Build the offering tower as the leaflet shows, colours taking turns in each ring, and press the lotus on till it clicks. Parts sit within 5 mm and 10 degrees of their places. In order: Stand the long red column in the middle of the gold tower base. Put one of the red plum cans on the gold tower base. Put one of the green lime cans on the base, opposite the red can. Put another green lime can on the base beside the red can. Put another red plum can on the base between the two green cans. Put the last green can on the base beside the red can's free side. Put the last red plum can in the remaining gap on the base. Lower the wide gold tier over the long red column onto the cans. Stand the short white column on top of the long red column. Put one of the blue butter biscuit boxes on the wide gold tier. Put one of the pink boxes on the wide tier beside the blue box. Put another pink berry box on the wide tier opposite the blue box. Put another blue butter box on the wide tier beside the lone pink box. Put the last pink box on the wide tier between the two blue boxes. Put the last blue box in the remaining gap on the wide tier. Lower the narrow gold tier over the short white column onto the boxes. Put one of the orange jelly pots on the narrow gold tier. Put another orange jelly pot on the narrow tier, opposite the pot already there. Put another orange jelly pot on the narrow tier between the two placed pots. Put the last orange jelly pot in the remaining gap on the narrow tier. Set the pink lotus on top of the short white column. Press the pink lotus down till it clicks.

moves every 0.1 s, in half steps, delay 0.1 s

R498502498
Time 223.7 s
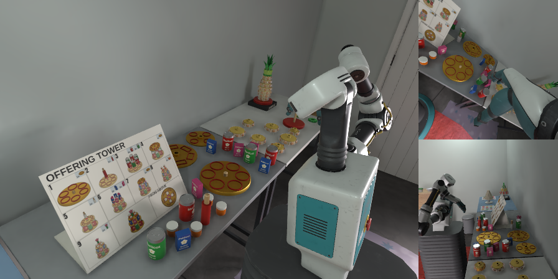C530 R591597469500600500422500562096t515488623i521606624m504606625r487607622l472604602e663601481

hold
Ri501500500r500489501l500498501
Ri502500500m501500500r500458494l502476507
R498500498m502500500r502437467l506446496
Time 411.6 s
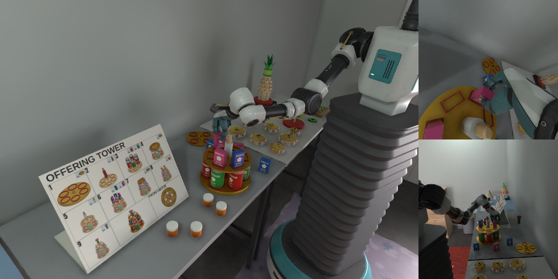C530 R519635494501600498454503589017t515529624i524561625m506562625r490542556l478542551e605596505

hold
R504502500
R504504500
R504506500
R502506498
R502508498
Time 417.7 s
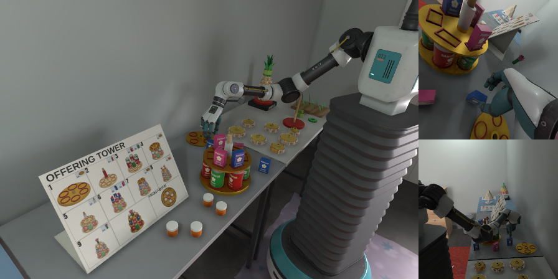C530 R512654530500600500443500418037t515521624i524573626m506573625r490541566l479539560e604606563

R502550498500498500500
R502564498
R504554498
R504532498
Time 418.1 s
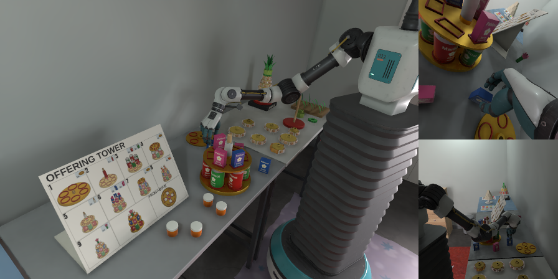C530 R512664530501600500444500417037t515521624i524573626m506573625r490541566l479539560e603606559

hold
hold
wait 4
R506498501
hold
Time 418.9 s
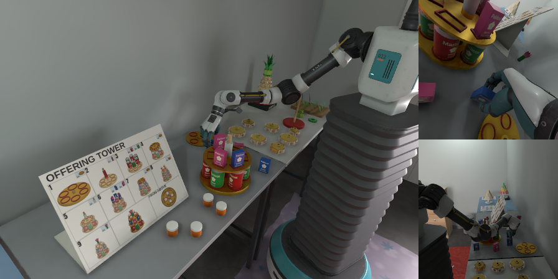C530 R512666530500600500444500417037t515521624i524573626m506573625r490541566l479539560e603606558

hold
hold
Rt500505500i500494500m500495500
hold
Rt500505500i500494500m500495500
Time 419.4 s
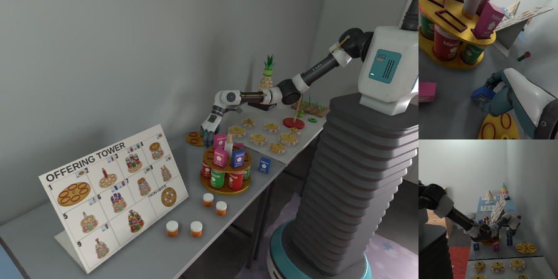C530 R512666530501600500444500417029t515524624i524568626m506569625r490541566l479539560e603606559

Rt500504500i500494500m500495500
Rt500504500i500494500m500495500
Rt500504500i500494500m500495500
Rt500502500i500498500m500495500
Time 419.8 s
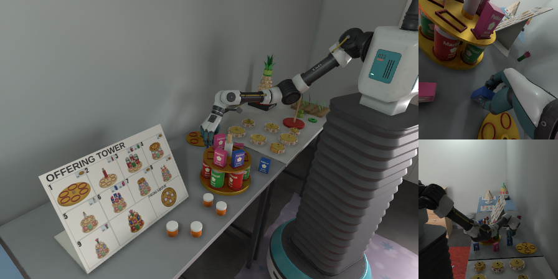C530 R512666530500600500444500417020t515528625i524562626m506563626r490541566l479539560e603606559

Ri500498499m500499499
Rt500506499i499496499m500498499r500500499l500500499
Rt501511497i499494498m500497498r500500497l500500498
R504498500t501513496i499493498m500495498l501500497
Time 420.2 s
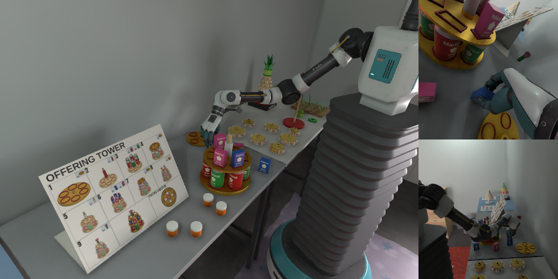C530 R512665530500600500444500417018t515529625i524561626m506562625r490540565l479539559e603606559

R504486500r500500497
R506466499t501512497i499492498m500494498r500500497l501501497
R509436493r500500497
R513412485r500500497l500500498
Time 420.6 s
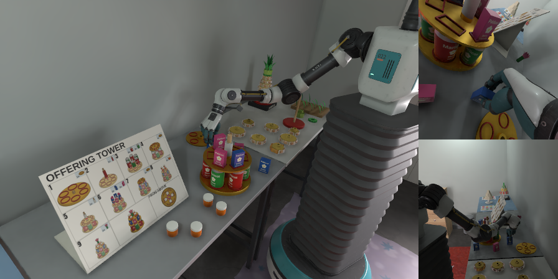C530 R512660529500600500444500417017t515529624i524560626m507562625r490540561l479540555e604606561

R521396472r500500497l500500498
R530396459500498500500
R540406443m499495498r500501498l500501498
R547418432
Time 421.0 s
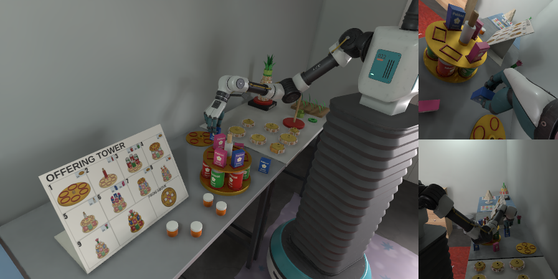C530 R517641523500600500445500417017t515529624i524560626m507562625r490541558l479540553e605607564

R554432421500498500500
R558446413500496500500t502513497r499501499l500501499
R563458408
R563470408500496498500
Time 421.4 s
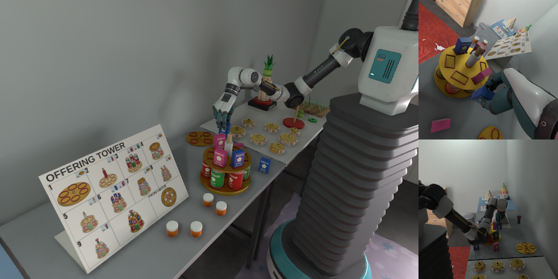C530 R527630507500600500446500416017t515529624i524560626m506562625r490542557l478541551e608611554

R556490419r500501499l500501499
R542508436
R528526458500498500500
R516530477
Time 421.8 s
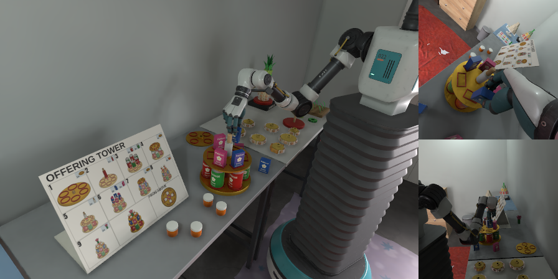C530 R535630495500600500447500415017t515529625i524560626m506562625r490543556l478542551e614615541

R509524493
hold
hold
hold
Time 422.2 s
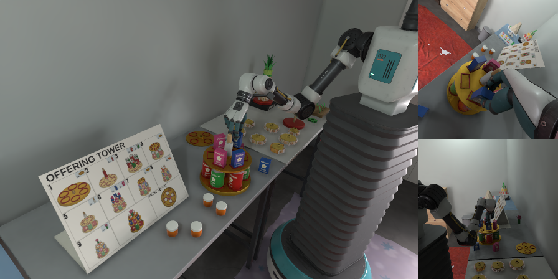C530 R536633494500600500447500415017t515529625i524560626m506562625r490543556l478542551e615616540

R500506496500504496500
R499512494501508494500
R499514494501508494500
R500512496
hold
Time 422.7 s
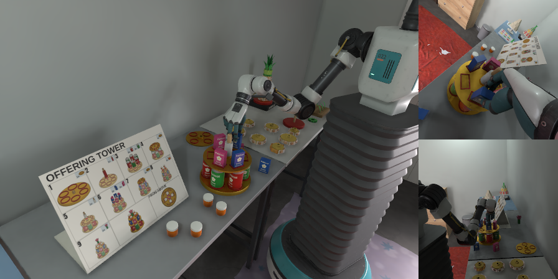C530 R535635493504600500444503417017t515529625i524560626m506562625r490543556l478542551e615616539

hold
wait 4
R502502498
hold
hold
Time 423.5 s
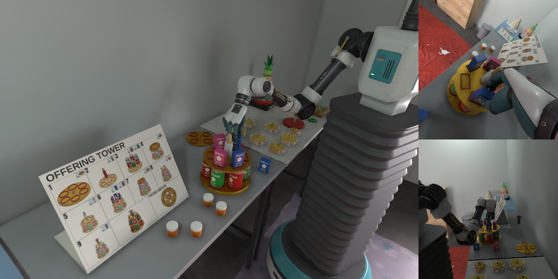C530 R535636493504600500444502417017t515529625i524560626m506562625r490543556l478542551e615616539

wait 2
R504502498
R504504498
R504508498
R504510500
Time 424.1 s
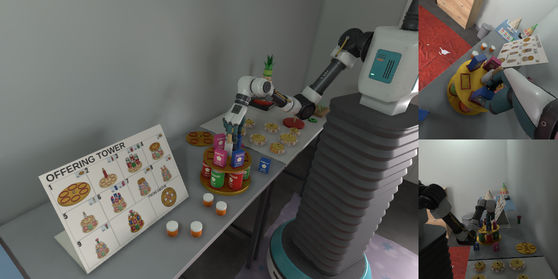C530 R535636493504600500444502417017t515529625i524560626m506562625r490543556l478542551e615616539

R504510500
hold
hold
hold
